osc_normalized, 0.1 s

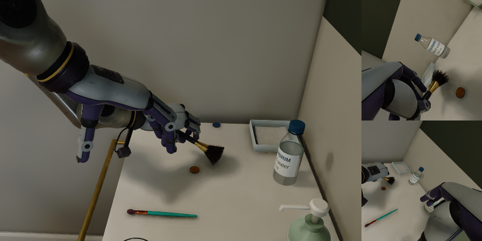R 568 -223 1033, 0 0 -100, 100 0 0, 106, tips 16 -12 136, 28 115 137, 5 116 138, -18 116 134. L 766 7 826, 49 29 -82, -86 32 -40, 11, tips 20 -45 136, 25 -81 138, 5 -64 136, -11 -24 77. Camera 492 -634 1360, 31 76 -57, 93 -38 0

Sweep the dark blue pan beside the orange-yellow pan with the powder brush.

[0.000, 0.000, 0.000, 0.000, 0.000, 0.000, -1.00, 0.000, 0.000, 0.000, 0.000, 0.000, 0.000, 0.000, 0.000, 0.000, 0.000, 0.000, 0.000, 0.101, 0.089, 0.000, 0.030, -0.020, 0.050, 1.00, 0.000, 0.000, 0.000, 0.000, 0.000, 0.000, 0.000, 0.000, 0.000, 0.000, 0.000, 0.000]
